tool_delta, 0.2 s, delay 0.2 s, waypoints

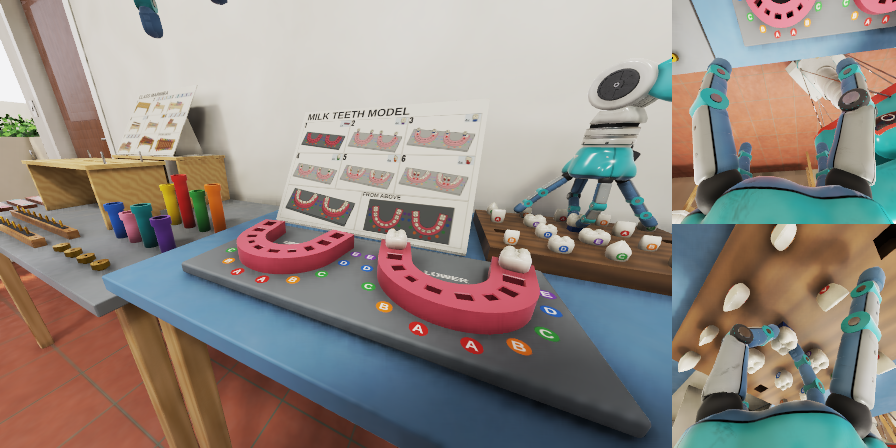R 451 128 397, 0 100 0, -43 0 -90, 18, tips 0 -16 123, 88 0 115, 0 15 123, -91 0 113. L -158 -109 192, 0 100 0, 97 0 22, 126, tips 0 73 123, 73 0 123, 0 -73 123, -73 0 123. Base. Head -13 19. Camera 981, 0 33 94, 100 0 0

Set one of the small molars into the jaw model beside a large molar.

R497518464500500514486t500512494i497500502m500485492r507500505 L500500500500500500500 B499500499
